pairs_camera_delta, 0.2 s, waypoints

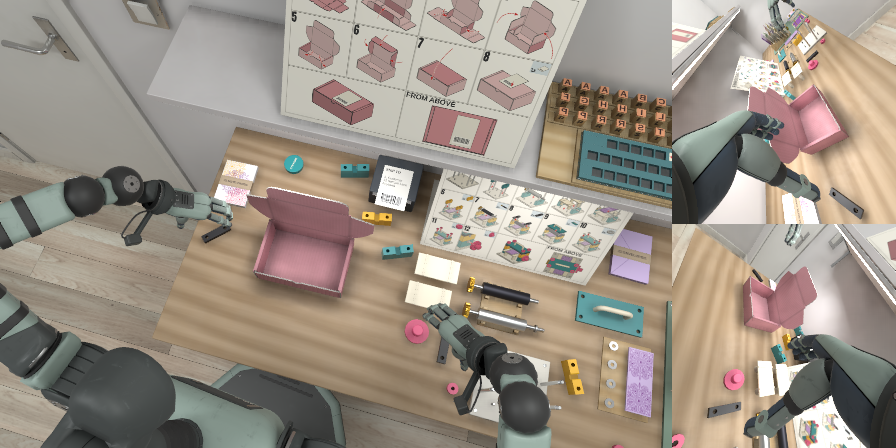R 212 225 937, 1 34 94, -53 -79 29, 81, tips 13 -19 98, 18 98 99, 3 98 100, -10 99 97. L -275 -1 1012, 2 35 94, -100 8 -1, 81, tips 13 10 103, 18 -89 104, 3 -90 105, -10 -90 102. Base. Camera 1980, -1 -35 -94

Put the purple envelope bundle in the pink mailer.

R: position x=+6 y=+8 z=-8 rotation rx=-0.5 ry=+0.9 rz=+1.9 thumb thumb_x=+0 thumb_y=-1 thumb_z=+0 index index_x=+0 index_y=+1 index_z=+0 middle middle_x=+0 middle_y=-1 middle_z=+0 ring ring_x=+0 ring_y=+1 ring_z=+0 | L: position x=+0 y=+0 z=+1 thumb thumb_x=+0 thumb_y=+0 thumb_z=+0 index index_x=+0 index_y=+0 index_z=+0 middle middle_x=+0 middle_y=+0 middle_z=+0 ring ring_x=+0 ring_y=+0 ring_z=+0 | base forward=+1 left=+0 turn_left=+0.0
